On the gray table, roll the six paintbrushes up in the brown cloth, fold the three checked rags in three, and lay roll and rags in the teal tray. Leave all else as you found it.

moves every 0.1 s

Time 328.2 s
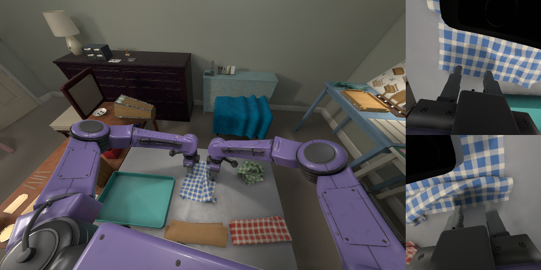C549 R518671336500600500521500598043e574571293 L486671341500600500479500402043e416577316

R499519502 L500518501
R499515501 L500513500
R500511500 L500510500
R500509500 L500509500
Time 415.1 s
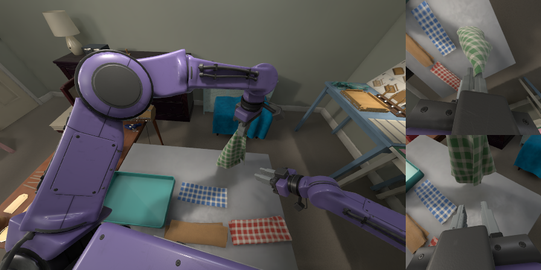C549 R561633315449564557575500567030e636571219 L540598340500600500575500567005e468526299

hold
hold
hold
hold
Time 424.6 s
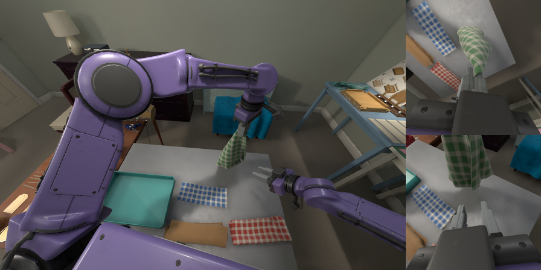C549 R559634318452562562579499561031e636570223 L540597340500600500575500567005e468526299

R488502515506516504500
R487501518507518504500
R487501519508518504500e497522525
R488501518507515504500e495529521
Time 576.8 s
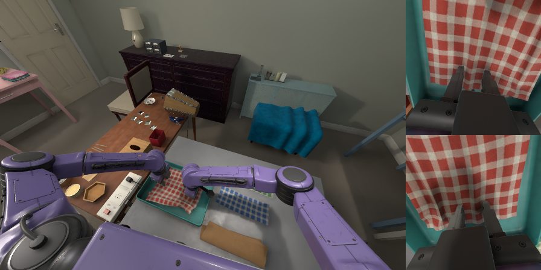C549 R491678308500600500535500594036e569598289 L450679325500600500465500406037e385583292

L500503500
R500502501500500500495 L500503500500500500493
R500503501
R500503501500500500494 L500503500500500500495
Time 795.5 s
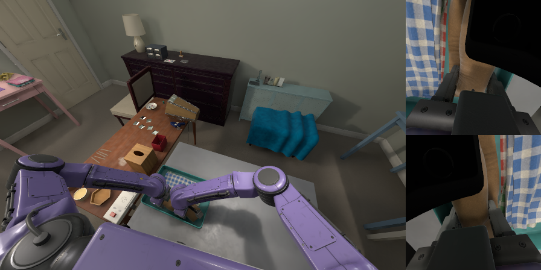C549 R480693293501600500537500593054e553598288 L451693304500600500464500407054e386586292

R500490500 L501490500
R500489500 L500489500
R500488500 L499488500
R501486500 L500486500
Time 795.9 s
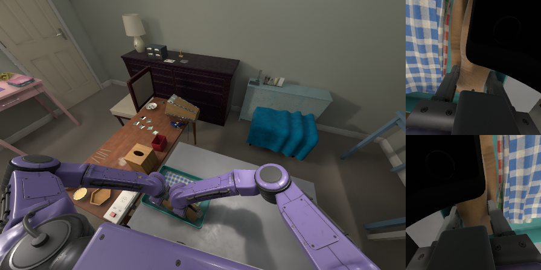C549 R480690293501600500537500593054e554595289 L451690304500600500464500407054e385585291

R501485500 L500485500
R500483500e505492503 L500483501
R500482500 L501482500
R500481501 L501481501
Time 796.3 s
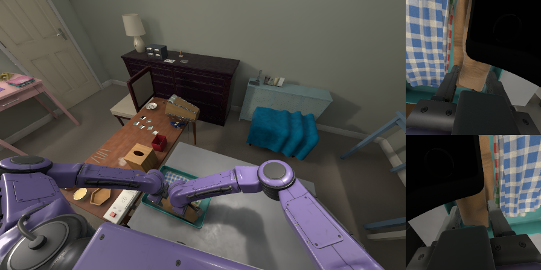C549 R480684293500600500537500593054e555592291 L451684304500600500464500407054e383583288

R501481502 L501481501
R501480503 L501480502
R502481502 L501481503
R501482502e505491502 L501482503
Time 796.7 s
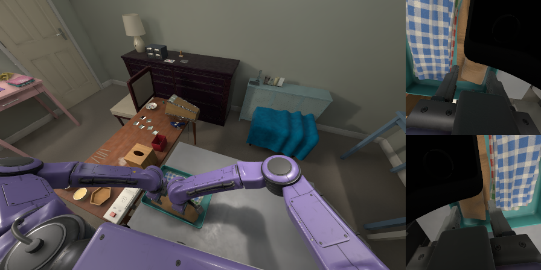C549 R480678293500600500537500593054e556587292 L451677305500600500464500407054e381580286

R501485502 L501485502
R501488502 L501488502
R501492502 L501492501
hold
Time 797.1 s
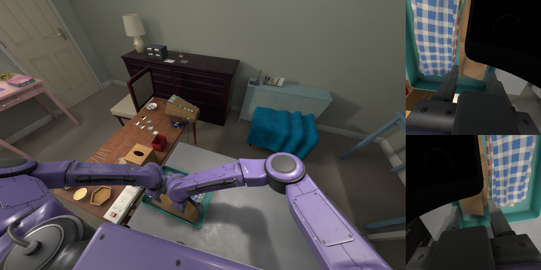C549 R480673294501600500537500593054e558585292 L452673305500600500464500407054e380579285

R500498500
L500499500
hold
hold
R504498500500500500503 L500497502500500500503
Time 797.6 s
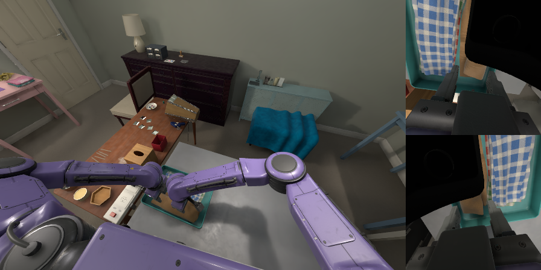C549 R480672294501600500537500593054e558585292 L452672305500600500464500407054e380579285

R509495499500500500507 L499493503500500500507
R516491499 L498487506
R521488498500500500508e521490502 L497483508501500500508
R527484497e529489501 L497478510
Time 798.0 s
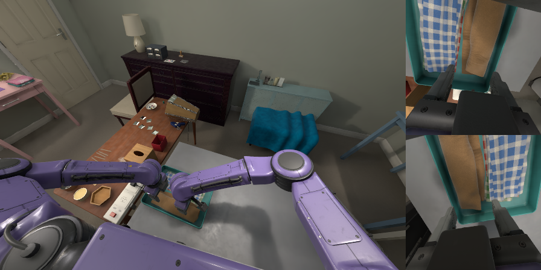C549 R485669294500600500537500593069e562582293 L451668307500600500464500407069e379578283

R531481497500500500507 L496474512500500500506
R534480497 L496472513
R536480496499500500504 L495473513500500500505
R537482495e538485494 L495475513
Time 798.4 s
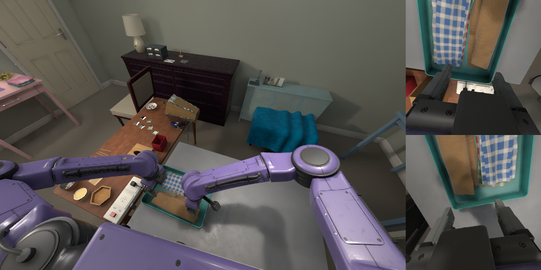C549 R496663293500600500537500593080e574576293 L449659312500600500464500407080e377576279

R537484495500500500503 L494478512500500500503
R538487495 L495481511
R539488495 L495483510
R540490494e537489485 L495485510
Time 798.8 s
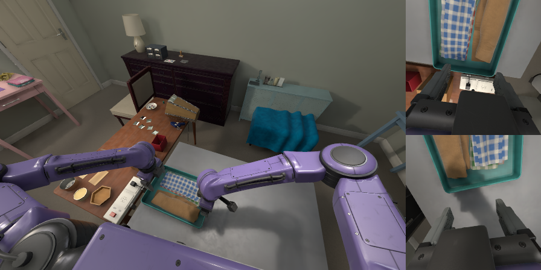C549 R510657291500600500537500593083e588571289 L448652316500600500464500407083e376575277

R540491493499500499505e537491483 L495486509500500500504
R540492493e539495480 L495487509
R540491493 L495487509
R540491493 L494487509
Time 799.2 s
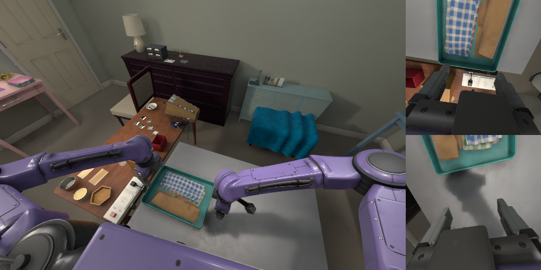C549 R522655289500600500537500593088e602568282 L446647318500600500464500407087e376574276

R540491493500500500504 L494487509500500500505
R539492493e536494469 L494487510
R538492493e534496467 L495487509
R535493494e528496469 L496488508
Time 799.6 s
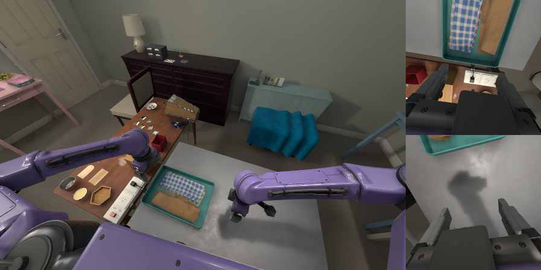C549 R537651287499600500537500593092e615566272 L444642322500600500464500407092e375573275

R531494495e524497471 L496490507
R523495496e518498477 L497493506
R517496497e513499482 L497495504
Re506499491
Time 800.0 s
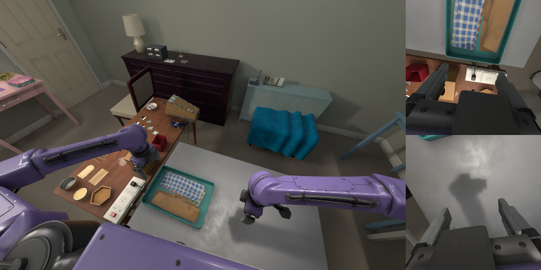C549 R546649285500600500537500593092e622565263 L442639324500600500464500407092e375573275

hold
R501500500
hold
hold
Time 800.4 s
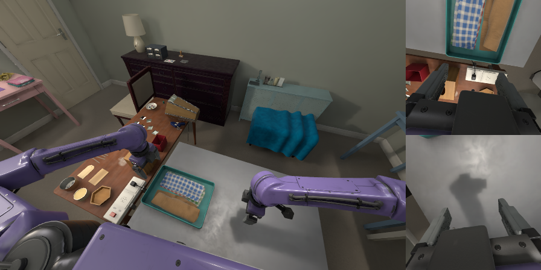C549 R548649285500600500537500593092e623565262 L442639325500600500464500407092e375573275

hold
hold
hold
hold
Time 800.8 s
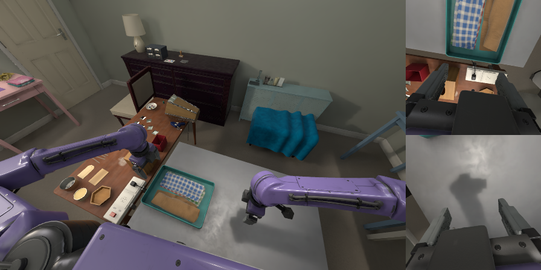C549 R548649285500600500537500593092e623565262 L442639325500600500464500407092e375573275

done
